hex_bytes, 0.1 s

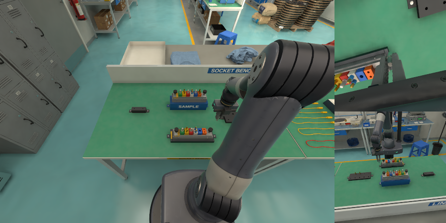R 292 581 422, 0 100 0, 100 0 0, 10. Base. Head 0 52. Camera 713, 0 78 62, 100 0 0

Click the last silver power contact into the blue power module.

7746F67D9800800800FFF800800800800800
